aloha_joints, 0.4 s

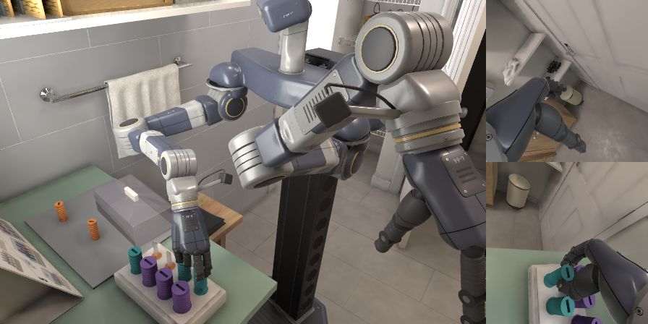R joints 10 78 -80 93 69 -62 16, 427 132 125, 0 3 -100, 39 92 3, 24, tips 16 28 124, 23 66 125, 6 66 125, -10 43 56, -22 42 51. L joints 9 113 46 61 -90 -101 -4, 420 547 455, -1 0 -100, -26 -97 0, 96, tips 15 12 123, 21 -106 124, 4 -106 125, -13 -107 122, -28 -104 102. Torso joints 575. Base. Camera 725 605 736, -57 -64 -51, -76 65 3
[0.155, 1.970, 0.804, 1.068, -1.563, -1.770, -0.074, 1.00, 0.015, 0.012, 0.123, 0.021, -0.106, 0.124, 0.004, -0.106, 0.125, -0.013, -0.107, 0.122, -0.028, -0.104, 0.102, 0.174, 1.370, -1.400, 1.622, 1.210, -1.088, 0.273, 0.25, 0.016, 0.028, 0.124, 0.023, 0.066, 0.125, 0.006, 0.066, 0.125, -0.010, 0.043, 0.056, -0.022, 0.042, 0.051, 0.575, 0.000, 0.000, 0.000]

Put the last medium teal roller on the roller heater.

[0.155, 1.971, 0.804, 1.068, -1.563, -1.770, -0.075, 1.00, 0.015, 0.012, 0.123, 0.021, -0.106, 0.124, 0.004, -0.106, 0.125, -0.013, -0.107, 0.122, -0.028, -0.104, 0.102, 0.181, 1.326, -1.429, 1.619, 1.168, -1.058, 0.267, 0.09, 0.016, 0.040, 0.121, 0.022, 0.060, 0.123, 0.006, 0.061, 0.123, -0.011, 0.043, 0.056, -0.021, 0.041, 0.052, 0.576, 0.000, 0.000, 0.000]
